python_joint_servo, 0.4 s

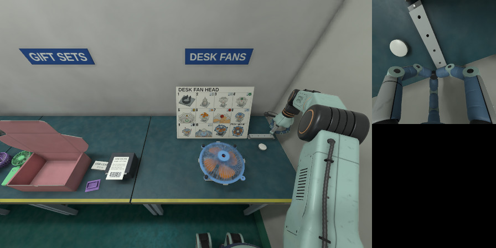R joints 28 55 54 5 63 24, 567 -318 68, 0 0 -100, 59 -81 0, 10, tips 0 -14 132, 12 6 132, -11 6 132. Torso joints 261. Base. Camera 53 210 708, 67 0 -74, 0 -100 0
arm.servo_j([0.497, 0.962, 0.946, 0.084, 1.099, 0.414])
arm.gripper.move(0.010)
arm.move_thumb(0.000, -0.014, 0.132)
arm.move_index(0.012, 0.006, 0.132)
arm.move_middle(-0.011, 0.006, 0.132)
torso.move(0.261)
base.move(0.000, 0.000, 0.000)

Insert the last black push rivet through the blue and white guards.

arm.servo_j([0.459, 0.658, 1.421, 0.076, 0.934, 0.030])
arm.gripper.move(0.000)
arm.move_thumb(0.000, -0.010, 0.129)
arm.move_index(0.005, 0.003, 0.128)
arm.move_middle(-0.005, 0.003, 0.128)
